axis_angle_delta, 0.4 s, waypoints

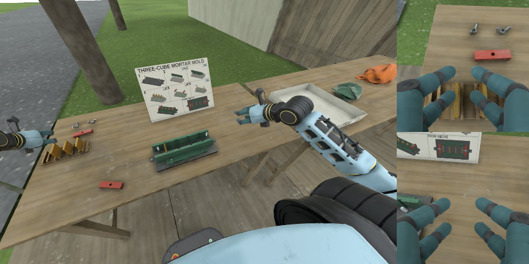R 471 -370 176, 76 11 -64, 14 -99 0, 30, tips 19 -23 131, 19 23 132, -19 23 131, -19 -23 131. L 704 463 105, 69 4 -72, 5 -100 0, 18, tips 19 18 131, 19 -17 131, -19 -17 131, -19 18 131. Base. Camera 125 -28 561, 62 -24 -75, -36 -93 0

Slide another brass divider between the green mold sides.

right position: 0.0 0.0 0.0; gripper: 3.0; index: 0.0 0.1 0.0; middle: 0.0 0.1 0.0; ring: 0.0 -0.1 0.0
left position: -0.3 1.0 -0.2; rotation: -0.16 0.11 0.98 0.5; gripper: 1.8; thumb: 0.0 -0.1 0.0; index: 0.0 -0.1 0.0; middle: 0.0 0.0 0.0; ring: 0.0 0.1 0.0
base: 0.0 0.0 0.0
